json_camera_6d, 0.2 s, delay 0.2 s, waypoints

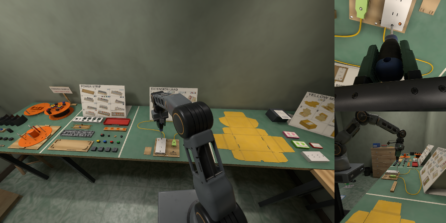R -42 82 736, 6 85 52, -93 23 -28, 31. Base. Camera 745, 0 -76 -65
{"arm": {"position": [-0.042, 0.082, 0.736], "rotation": [0.363, 0.464, -0.808, -0.930, 0.234, -0.283], "gripper": 0.031}, "base": [0.000, 0.000, 0.000]}

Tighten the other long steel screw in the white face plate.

{"arm": {"position": [-0.041, 0.083, 0.738], "rotation": [-0.153, 0.504, -0.850, -0.988, -0.101, 0.117], "gripper": 0.022}, "base": [0.000, 0.000, 0.000]}
